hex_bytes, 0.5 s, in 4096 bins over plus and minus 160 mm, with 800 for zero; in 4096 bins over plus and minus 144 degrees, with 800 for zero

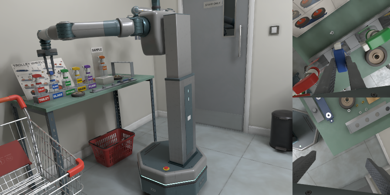R -84 5 2229, 0 100 0, -27 0 96, 125. L -702 191 1570, 0 100 0, 88 0 47, 25. Base. Camera 1222, -2 26 96, 100 8 0

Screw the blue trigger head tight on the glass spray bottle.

8008008008008008000527FE7F97FE8017FF85DFFF800800800
